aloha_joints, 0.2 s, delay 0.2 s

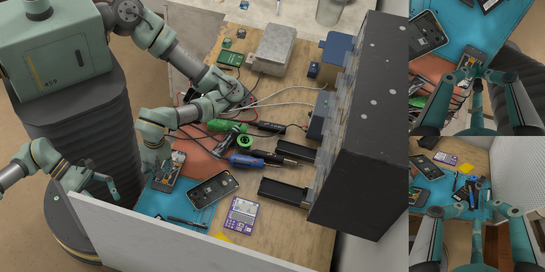R joints 78 31 -127 142 15 -94 -130, 411 -30 141, 71 50 -50, 49 -86 -15, 36, tips 0 -26 146, 23 13 147, -22 12 146. L joints 50 36 -64 132 122 -143 -118, 347 148 101, 0 0 -100, 20 -98 0, 6, tips 0 14 146, 9 -5 147, -8 -3 146. Torso joints 377. Base. Camera 1015 -79 1259, -50 29 -82, 48 87 1
[0.878, 0.623, -1.110, 2.299, 2.135, -2.502, -2.059, 0.04, 0.000, 0.014, 0.146, 0.009, -0.005, 0.147, -0.008, -0.003, 0.146, 1.357, 0.542, -2.209, 2.481, 0.258, -1.642, -2.278, 0.25, 0.000, -0.026, 0.146, 0.023, 0.013, 0.147, -0.022, 0.012, 0.146, 0.377, 0.000, 0.000, 0.000]

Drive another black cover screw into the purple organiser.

[0.821, 0.599, -1.044, 2.299, 2.198, -2.623, -2.427, 0.24, 0.000, -0.020, 0.122, -0.021, 0.018, 0.117, 0.021, 0.019, 0.118, 1.360, 0.542, -2.207, 2.484, 0.264, -1.644, -2.278, 0.25, 0.000, -0.025, 0.146, 0.022, 0.013, 0.146, -0.022, 0.012, 0.146, 0.376, 0.000, 0.000, 0.000]
